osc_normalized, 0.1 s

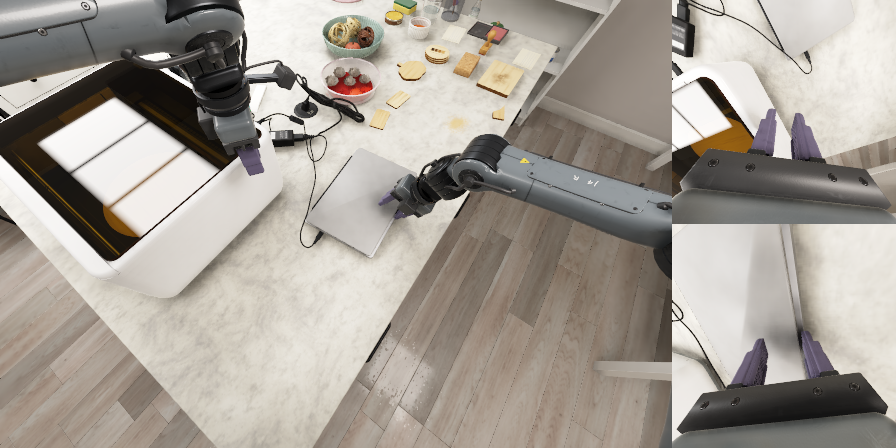R 580 -164 36, 23 35 -91, -51 -76 -42, 49. L 540 138 282, 0 0 -100, -96 -29 0, 24. Base. Camera 222 -2 651, 45 -1 -89, -3 -100 0

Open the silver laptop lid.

[0.000, 0.001, 0.015, 0.000, 0.000, 0.000, 0.03, 0.000, 0.000, 0.000, 0.000, 0.000, 0.000, 0.49, 0.000, 0.000, 0.000]
